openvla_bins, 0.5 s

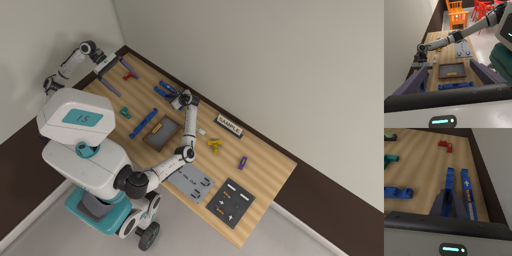R -145 -186 1719, -57 -16 80, 67 -65 35, 23. L -320 -214 1418, 71 68 19, -58 71 -40, 128. Base. Camera 1439, -2 -48 -88

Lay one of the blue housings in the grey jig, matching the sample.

127 99 76 128 128 128 26 128 128 128 128 128 128 255 128 128 128
